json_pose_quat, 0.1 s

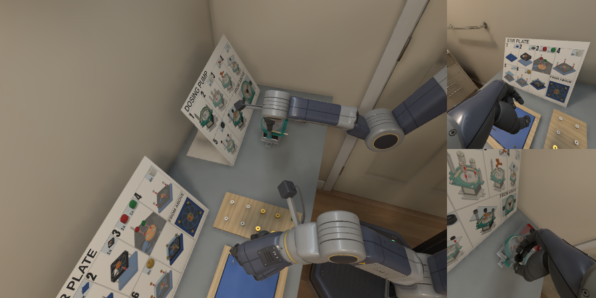R 567 -146 932, 0 0 -100, 20 -98 0, 19, tips 14 29 124, 23 65 126, 6 62 126, -10 43 56, -22 41 51. L 497 285 1017, 37 -31 -88, -64 -77 0, 15, tips 15 -26 124, 15 -68 125, 6 -43 74, -10 -40 66, -21 -39 59. Base. Camera 422 451 1635, 30 -51 -81, -92 -38 -9
{"right": {"position": [0.567, -0.146, 0.932], "rotation": [0.000, 0.995, 0.103, 0.001], "gripper": 0.019, "thumb": [0.014, 0.029, 0.124], "index": [0.023, 0.065, 0.126], "middle": [0.006, 0.062, 0.126], "ring": [-0.010, 0.043, 0.056], "little": [-0.022, 0.041, 0.051]}, "left": {"position": [0.497, 0.285, 1.017], "rotation": [0.084, 0.911, -0.330, 0.232], "gripper": 0.015, "thumb": [0.015, -0.026, 0.124], "index": [0.015, -0.068, 0.125], "middle": [0.006, -0.043, 0.074], "ring": [-0.010, -0.040, 0.066], "little": [-0.021, -0.039, 0.059]}, "base": [0.000, 0.000, 0.000]}

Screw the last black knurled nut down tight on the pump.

{"right": {"position": [0.567, -0.145, 0.932], "rotation": [0.000, 0.945, 0.328, 0.001], "gripper": 0.020, "index": [0.023, 0.065, 0.125], "middle": [0.006, 0.063, 0.125], "ring": [-0.010, 0.044, 0.055]}, "left": {"rotation": [0.083, 0.911, -0.330, 0.232], "thumb": [0.015, -0.025, 0.124], "index": [0.015, -0.067, 0.125], "little": [-0.022, -0.039, 0.059]}}
